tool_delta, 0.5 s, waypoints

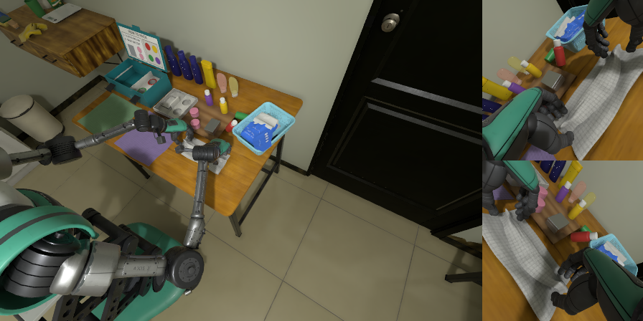R -152 779 486, 0 100 -1, 19 1 98, 33, tips 15 23 124, 21 70 125, 4 71 125, -12 70 122, -27 73 109. L -306 782 585, 0 100 1, -82 0 -58, 33, tips 15 -23 124, 21 -71 126, 4 -70 126, -13 -70 122, -28 -73 109. Base. Camera 1528, -6 86 51, 100 7 0

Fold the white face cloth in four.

R500500445500500500499t500500500i500500500m500500500r500500500l500500500 L500499443499500500501t500500500i500499500m500500500r500500500l500500500 B500500500
